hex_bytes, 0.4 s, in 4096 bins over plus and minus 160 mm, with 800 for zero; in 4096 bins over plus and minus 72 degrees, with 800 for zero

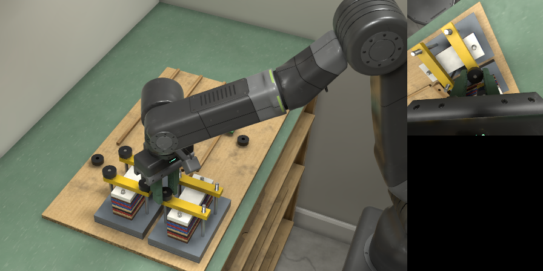R -52 882 818, 0 100 0, -74 0 -67, 28. Base. Camera 1008, 2 66 75, 100 -3 0

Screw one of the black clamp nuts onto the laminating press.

8018008007FC7FBDB3D97800800800
